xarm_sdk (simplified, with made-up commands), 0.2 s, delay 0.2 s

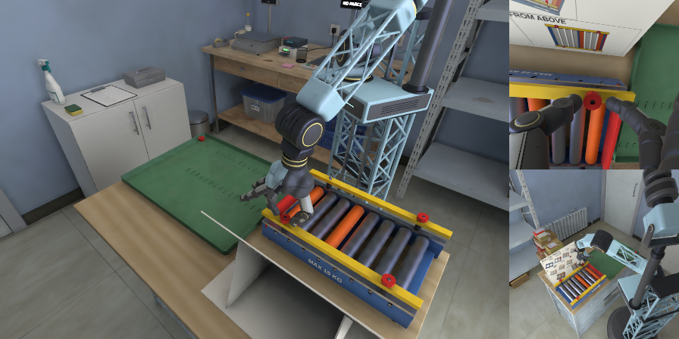R 571 436 136, 4 -5 -100, 51 -86 6, 34, tips 0 -30 176, 30 122 160, 0 27 178, -30 124 157. Base. Camera 860 931 715, -30 -74 -60, -93 38 0
arm.set_servo_cartesian([571.4, 435.7, 136.5, 176.5, -0.4, 30.6])
arm.set_gripper_position(190)
arm.move_thumb(0.0, -29.8, 175.6)
arm.move_index(30.3, 121.6, 159.7)
arm.move_middle(0.0, 27.5, 178.0)
arm.move_ring(-30.3, 124.3, 157.0)
base.move(0.0, 0.0, 0.0)

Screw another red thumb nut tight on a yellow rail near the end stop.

arm.set_servo_cartesian([571.5, 436.5, 140.1, 176.2, 0.0, 75.3])
arm.set_gripper_position(192)
arm.move_thumb(0.0, -29.4, 175.4)
arm.move_index(30.3, 125.1, 156.4)
arm.move_middle(0.0, 26.9, 177.9)
arm.move_ring(-30.3, 124.5, 156.9)
base.move(-0.1, 0.2, 0.0)
